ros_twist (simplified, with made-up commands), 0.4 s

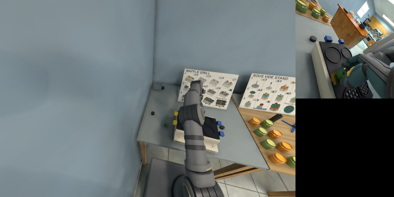R 505 -87 106, 1 -1 -100, -90 -43 0, 16, tips 3 26 102, 23 52 105, 5 56 105. Base. Camera 20 176 694, 69 15 -71, 21 -98 0

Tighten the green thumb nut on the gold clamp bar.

twist: {linear: {x: -0.001, y: 0.000, z: 0.001}, angular: {x: 0.00, y: 0.01, z: -0.09}}
gripper: {position: 0.001}
thumb: {thumb_x: 0.010, thumb_y: 0.000, thumb_z: -0.003}
index: {index_x: -0.002, index_y: -0.008, index_z: -0.002}
middle: {middle_x: 0.001, middle_y: -0.005, middle_z: -0.004}
cmd_vel: {linear: {x: 0.000, y: 0.000}, angular: {z: 0.000}}
